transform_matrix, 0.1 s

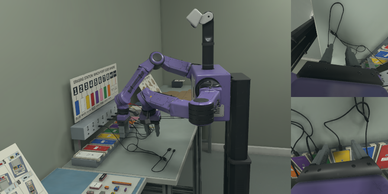R 533 -28 73, 1 0 -100, 19 98 0, 72. L 346 215 166, -8 -30 -95, 97 -22 -1, 40. Base. Camera 247 1574 691, 9 -97 -24, -100 -8 -5
right matrix: -0.982 0.188 0.009 0.533 0.188 0.982 -0.003 -0.028 -0.009 -0.001 -1.000 0.073; gripper: 0.072
left matrix: 0.208 0.975 -0.079 0.346 0.928 -0.222 -0.298 0.215 -0.308 -0.011 -0.951 0.166; gripper: 0.040
base: 0.000 0.000 0.000

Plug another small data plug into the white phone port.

right matrix: -0.994 -0.052 0.101 0.493 -0.052 0.999 0.005 -0.042 -0.101 -0.001 -0.995 0.106; gripper: 0.085
left matrix: 0.220 0.974 -0.046 0.319 0.957 -0.225 -0.180 0.158 -0.186 -0.004 -0.982 0.132
